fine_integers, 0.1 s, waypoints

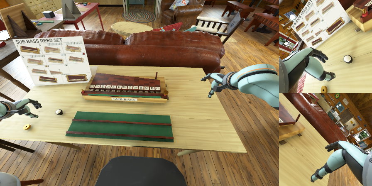R 491 -309 961, 10 0 -99, 99 0 10, 81, tips 13 -10 103, 20 89 104, 5 89 105. L 351 535 893, 1 0 -100, -89 -45 -1, 44, tips 13 -11 105, 20 -68 106, 5 -67 105. Base. Camera 155 5 1331, 61 4 -79, 6 -100 -1
49109,-30901,96118,21700,21689,1090,8060,1267,-1017,10335,1991,8919,10428,535,8938,10539,35068,53501,89325,-26707,16484,-107,4372,1251,-1121,10456,1959,-6763,10563,530,-6745,10539,0,0,0

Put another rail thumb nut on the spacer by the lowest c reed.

49123,-30980,96120,21721,21654,1041,8060,1274,-1015,10339,1999,8941,10444,587,8957,10576,30126,61112,87281,-27626,15020,14,4266,1230,-1149,10455,1957,-6782,10564,527,-6751,10535,-34,0,1
